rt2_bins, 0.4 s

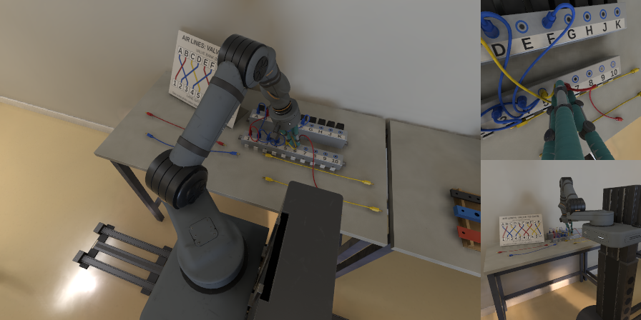R -48 -540 72, -35 -16 -92, -79 -47 39, 16. Base. Camera -36 104 798, 19 -55 -82, -95 -32 0

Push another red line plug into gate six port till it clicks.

0 128 128 146 128 128 128 255 128 128 128
